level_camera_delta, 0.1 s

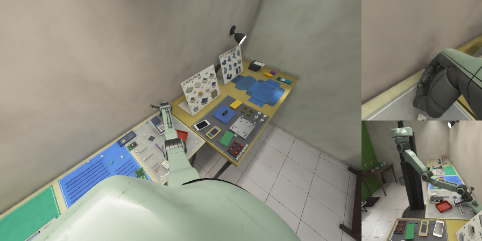R -167 803 724, -33 94 9, 26 0 97, 3, tips 23 39 128, 25 70 131, 8 52 83, -13 48 74. Base. Head 40 52. Camera 805, 0 78 62, 100 0 0

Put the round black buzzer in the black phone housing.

R501490495500499500498t500505498i501495498m500500496r500501497 B500500500
